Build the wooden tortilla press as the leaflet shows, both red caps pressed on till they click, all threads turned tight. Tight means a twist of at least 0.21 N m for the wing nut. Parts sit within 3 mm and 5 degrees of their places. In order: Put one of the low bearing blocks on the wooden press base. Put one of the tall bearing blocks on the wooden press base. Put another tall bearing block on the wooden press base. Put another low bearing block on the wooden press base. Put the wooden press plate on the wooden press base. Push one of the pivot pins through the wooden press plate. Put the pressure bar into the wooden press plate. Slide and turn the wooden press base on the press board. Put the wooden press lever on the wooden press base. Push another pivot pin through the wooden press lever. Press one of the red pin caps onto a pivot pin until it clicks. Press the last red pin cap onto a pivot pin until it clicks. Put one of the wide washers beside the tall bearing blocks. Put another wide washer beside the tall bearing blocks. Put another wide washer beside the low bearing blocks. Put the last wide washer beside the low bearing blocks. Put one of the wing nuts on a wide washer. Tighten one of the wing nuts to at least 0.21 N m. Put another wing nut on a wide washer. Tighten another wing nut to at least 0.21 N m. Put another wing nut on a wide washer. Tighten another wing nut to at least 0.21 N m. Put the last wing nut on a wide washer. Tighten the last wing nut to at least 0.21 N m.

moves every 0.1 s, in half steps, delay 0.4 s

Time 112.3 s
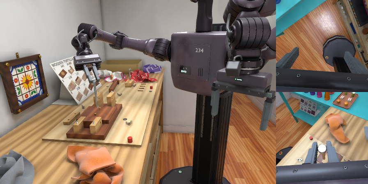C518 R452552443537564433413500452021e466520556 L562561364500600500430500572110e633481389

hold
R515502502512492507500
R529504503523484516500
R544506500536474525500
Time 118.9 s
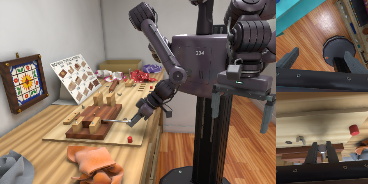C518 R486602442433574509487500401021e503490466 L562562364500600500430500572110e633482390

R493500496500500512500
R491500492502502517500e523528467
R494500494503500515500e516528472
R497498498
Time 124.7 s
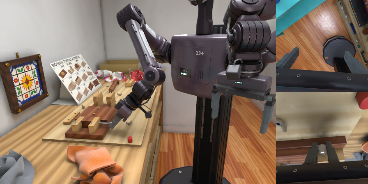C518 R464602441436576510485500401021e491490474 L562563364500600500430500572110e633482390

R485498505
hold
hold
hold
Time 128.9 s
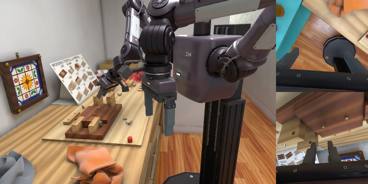C518 R448581479445576535446500416027e495479509 L511562367500600500465500594110e586482362

R489500503492510498523
R473500503485524494500
R454504504476538489500
R442504501469550486500
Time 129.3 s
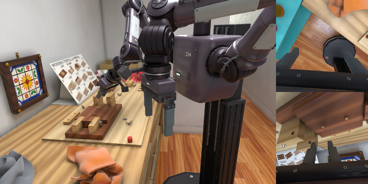C518 R448581479445576535446500416027e494479509 L510563367500600500465500594110e585482363

R436504500467556485500
R436504500467556485500
R435504497465554484500
R435506497467554485500
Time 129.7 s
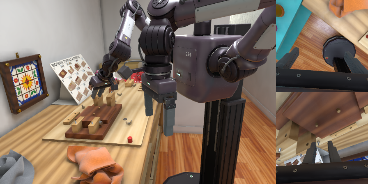C518 R440582479458584535429493430032e491482512 L510563367500600500465500594110e585482362

R438520496469552486500
R440538496469550489500
R446556497471544490500
R454562496475536490500
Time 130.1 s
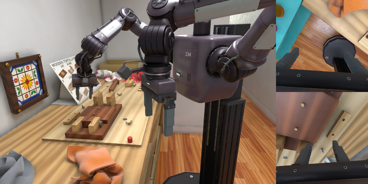C518 R425583478482595524406490468050e483490516 L510563367500600500465500594110e586482362

R467550497482526494500e475564490
R482532499489516498500e483546493
R495514501496508500500
hold
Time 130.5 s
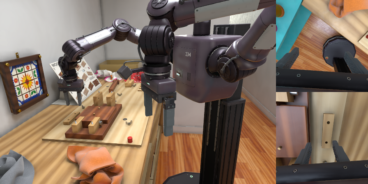C518 R413593477497600507400497505050e476503516 L510563367500600500465500594110e586482362

hold
hold
hold
hold
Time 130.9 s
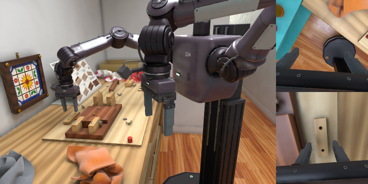C518 R408599476500600500401500517050e472512515 L510562367500600500465500594110e586482362

hold
R504498500
hold
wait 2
R502524504
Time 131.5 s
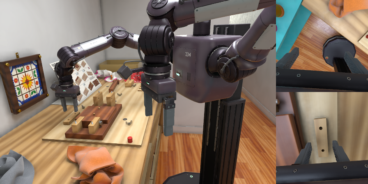C518 R408599476500600500401500516050e472512515 L510562367500600500465500594110e586482362

R502548504
R502554504
R501542503e492536498
R502524504e494530499
hold
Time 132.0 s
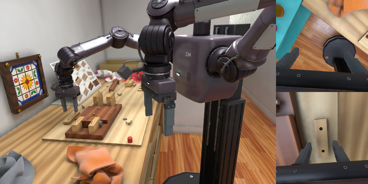C518 R409600476500600500401500516050e472513515 L510562367500600500465500594110e586482362

hold
R504498500498500499460
R503498502498500499460
R503500502500500500460
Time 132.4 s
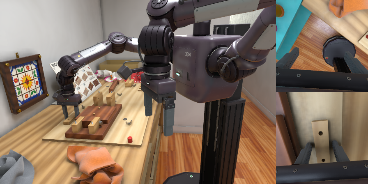C518 R409610476500600500401500516050e470519516 L510563367500600500465500594110e586482362

hold
hold
R502498504500500500466
hold
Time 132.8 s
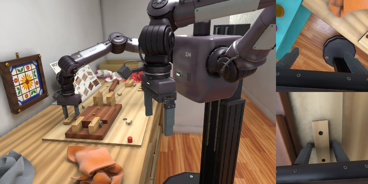C518 R409610476500600499401500516050e470519516 L510562367500600500465500594110e586482362

hold
R502498501
hold
hold
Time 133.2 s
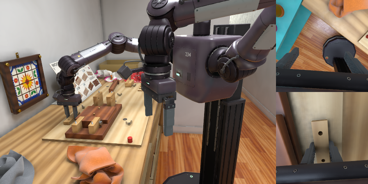C518 R409610476500600500401500516031e470519516 L510562367500600500465500594110e586482362

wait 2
R503478502
R505454503
R513428501
R526416499
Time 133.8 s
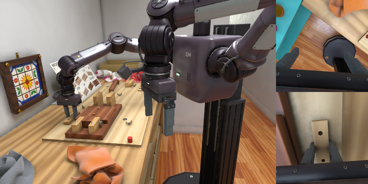C518 R409610476500600500401500516031e470519516 L510562367500600500465500594110e586482362

R554422494
R582442490
R597468489e517462551
R599490488e515470541
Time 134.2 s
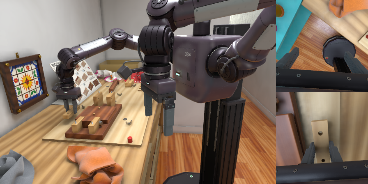C518 R410599476500600500401500516031e471514517 L510562367500600500465500594110e586482362

R577500491e510484527
R550500494
R523500497
R507500500500498500500
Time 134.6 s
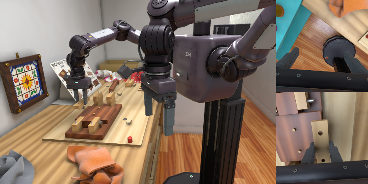C518 R428588473499600500401499516031e475504528 L510562367500600500465500594110e586482362

hold
hold
R516506500
R530516496
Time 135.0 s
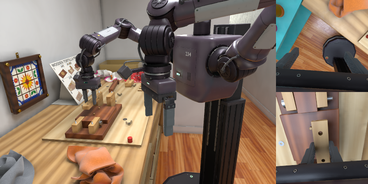C518 R436588472500600500401500516031e477501533 L510563367500600500465500594110e586482362

R534518497498498499500
R530516496
R517514498
R506512501
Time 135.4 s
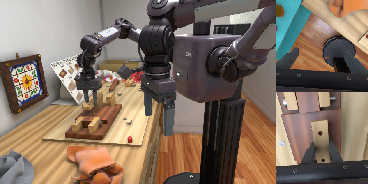C518 R438589472500600500401500516031e477502533 L510562367500600500465500594110e586482362

R502512501
R502510501
R502510501
R501512503
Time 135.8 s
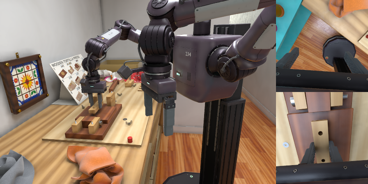C518 R443593470500600499401500515031e476503535 L510562367500600500465500594110e586482362

R501514503
R503514502
hold
hold
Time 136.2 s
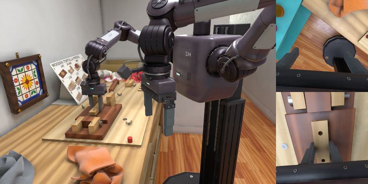C518 R443596470500600499401500515031e476505535 L510562367500600500465500594110e586482362

R502500501500500500517
hold
hold
hold
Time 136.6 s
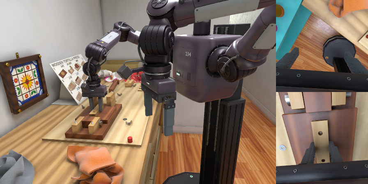C518 R443598470500600500401500515031e475506535 L510562367500600500465500594110e586482362

hold
hold
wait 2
R502476504
R501454505
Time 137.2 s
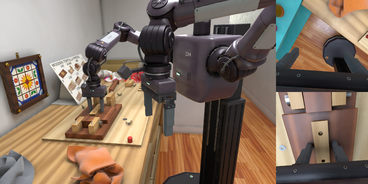C518 R443598470500600500401500515048e475506534 L510563367500600500465500594110e586482362

R497436517
R496428535e527458518
R489436567e535456536
R482448596e533474556
R479456608e530488561
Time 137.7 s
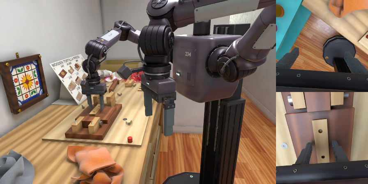C518 R443593471500600499401500515048e476504535 L510562367500600500465500594110e586482362

R478458610e530492556
R480462599e532486541
R484466583e531480527
R488474560
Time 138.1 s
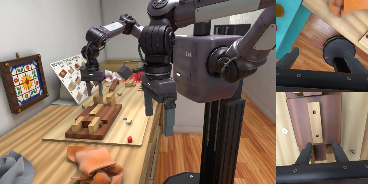C518 R440580484500600499401500515048e483496545 L511562367500600500465500594110e586482362

R495482536
R499492518
hold
hold
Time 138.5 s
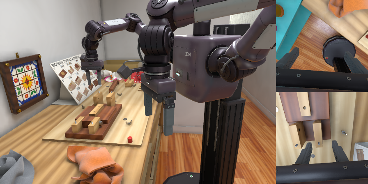C518 R436572506500600499401500515048e491493556 L510562367500600500465500594110e586482362

hold
hold
hold
hold
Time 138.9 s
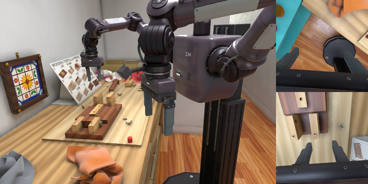C518 R435569511500600499401500515048e492493558 L510562367500600500465500594110e585482362

hold
R503494499 L502494501
R503480499e496480491 L502482501e495482501
R503464499e495464493 L502466501e495466501
R502458501e495458493 L503458499e493458500
R503462502e494462494 L504462500e494460499
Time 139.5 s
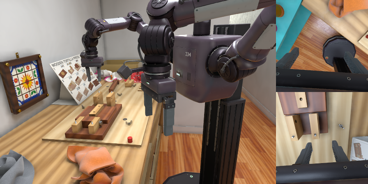C518 R435569510500600500401500515048e492493558 L510562367500600500465500594110e586482362

R502472501e494470494 L502472501e494470499
hold
hold
hold
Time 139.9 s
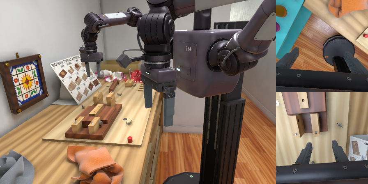C518 R435563510500600500401500515048e493486558 L510556367500600500465500594110e586476363

hold
hold
B500500498
B499499490
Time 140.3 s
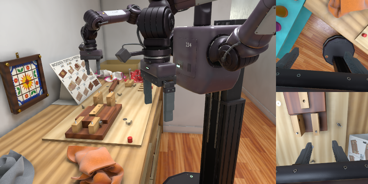C518 R435560510500600500401500515048e492483558 L510553367500600500465500594110e585473362

B499496477
B498494462
B497492450
B497491440
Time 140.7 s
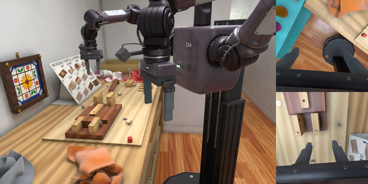C518 R435560511500600500401500515048e493483558 L510553368500600500465500594110e585473362

B497490433
B496490428
B495490428
B496490431
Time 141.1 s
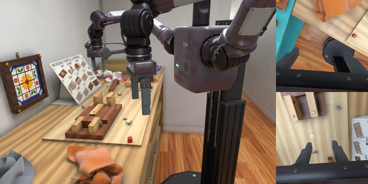C518 R440560532500600500404500527048e502483569 L497553380500600500477500597110e573473365

B497490436
B497492444
B497494456
B498495469
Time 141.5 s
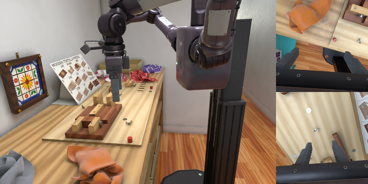C518 R456560565500600499412500548048e524483588 L478553405500600500499500600110e550473374

B499497484
hold
hold
hold
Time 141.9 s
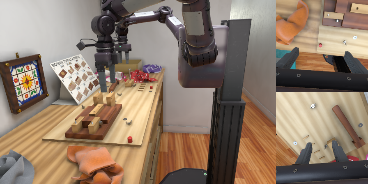C518 R472560588500600499421500561048e544483600 L469553426500600500514500599110e533473384

hold
hold
hold
L503498499
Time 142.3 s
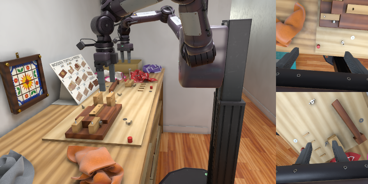C518 R474560589500600500422500562048e547483602 L468553428500600500516500599110e531473386

L501498494502500501500
L500496488503498502500
L500494484503498502500
L500492479506498501500e511502493
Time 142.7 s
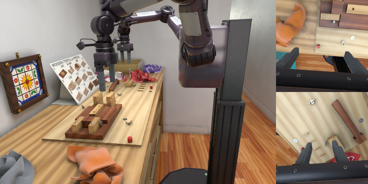C518 R474560589500600500422500562048e547483602 L468553428500600500516500599110e531473386

L501492475508498502500e518502489
L501492470507496504500e520508486
L501492466510496503500e520512481
L500492463511498504500e524514479
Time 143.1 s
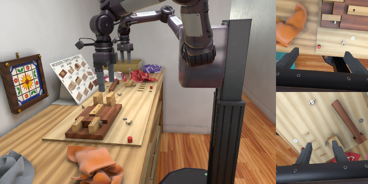C518 R474560589500600500422500562048e547483602 L468552425499600502515498599110e532474384

L501494462513498505500e526518476
L503498463516498505500e527524474
L505500464518500506500e527528474
L506502466518500506500e528532472
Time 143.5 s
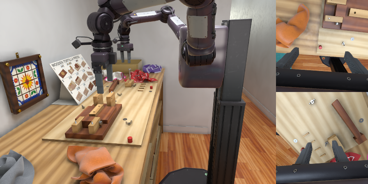C518 R474560589500600500422500562048e548483602 L467550419497599510513491599110e538476380

L506506469519502507500e525536473
L506512473522504506500e523542472
L505516480524506507500e519546472
L504520486525508510500e515552474
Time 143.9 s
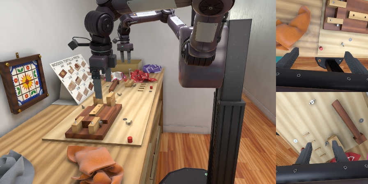C518 R474560589500600500422500562048e547483602 L467550410493597522513479597110e545481374

L501524494525510510500e510556475
L501526503525512510500e501558478
L498528515526516511500e496560479
L495530525526520511500e488564481
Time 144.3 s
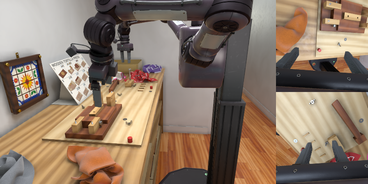C518 R474560589500600500422500562048e547483602 L468553405489591539518463591110e551491367

L493530535525522512500e480564486
L491526543524524514500e473562491
L491524552522526515500e464560495
L488522560521528516500e456556500
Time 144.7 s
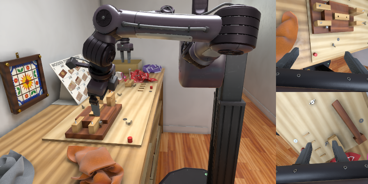C518 R474560589500600500422500562048e547483602 L467560407488581558530447579110e553504362

L487518566520530518500e451546504
L490516570517532519500
L490510573512534519500
L491508571511534518500e435524516
